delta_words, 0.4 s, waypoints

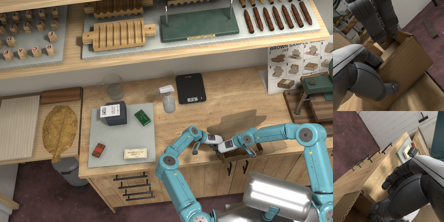R 166 1556 722, -6 97 25, -99 -2 -14, 32, tips 20 20 126, 21 67 125, 4 67 125. L 152 1635 780, 24 97 2, -97 24 -8, 4, tips 16 -40 123, 21 -60 125, 4 -58 126. Base. Camera 1676, -7 84 53, 100 8 0

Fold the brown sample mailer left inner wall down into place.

R right 44 up 16 near 9 tipnear 9 cw 14 tipleft 5 open 23t495492498i500515500m500516500 L down 1 tipaway 0 close 4t504475488i499516494m501510495 B500500500
